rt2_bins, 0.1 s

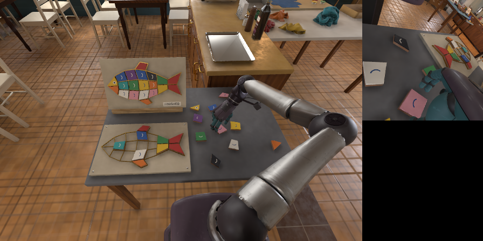R 497 -78 36, 0 0 -100, -53 84 0, 58, tips 15 10 124, 24 83 125, 6 83 125, -10 40 66, -22 39 60. Base. Head -3 52. Camera 18 148 703, 62 -3 -79, -5 -100 0

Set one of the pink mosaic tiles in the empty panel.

0 128 128 126 128 128 128 129 128 128 128 128 128 128 128 128 128 128 128 128 128 128 128 128 128 128 128 128
